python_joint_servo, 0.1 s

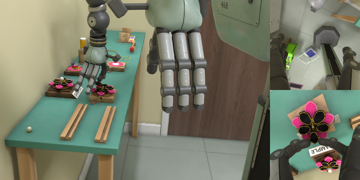R joints 94 68 -114 114 -71 -9 86, 432 -374 55, 3 -3 -100, 66 76 0, 15, tips 0 -18 129, 23 92 138, 0 15 131, -23 92 138. L joints -21 137 34 131 -61 34 -108, 404 268 311, 0 0 -100, 0 -100 0, 126, tips 0 76 145, 23 -74 147, 0 -74 147, -23 -74 147. Torso joints 798. Base. Camera 570 704 488, -24 -89 -39, -97 24 4
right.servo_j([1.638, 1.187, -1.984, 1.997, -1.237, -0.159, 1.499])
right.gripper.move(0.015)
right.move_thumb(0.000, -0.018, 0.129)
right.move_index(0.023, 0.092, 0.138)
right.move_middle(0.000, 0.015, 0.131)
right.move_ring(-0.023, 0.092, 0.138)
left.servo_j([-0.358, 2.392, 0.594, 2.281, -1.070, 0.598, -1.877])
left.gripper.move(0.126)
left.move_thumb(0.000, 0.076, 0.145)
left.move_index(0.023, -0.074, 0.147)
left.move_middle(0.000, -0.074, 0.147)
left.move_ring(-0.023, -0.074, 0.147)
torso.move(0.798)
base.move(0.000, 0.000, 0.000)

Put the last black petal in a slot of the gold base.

right.servo_j([1.627, 1.178, -1.983, 1.956, -1.228, -0.116, 1.461])
right.gripper.move(0.000)
right.move_thumb(0.000, -0.016, 0.128)
right.move_index(0.023, 0.095, 0.136)
right.move_middle(0.000, 0.010, 0.129)
right.move_ring(-0.023, 0.096, 0.135)
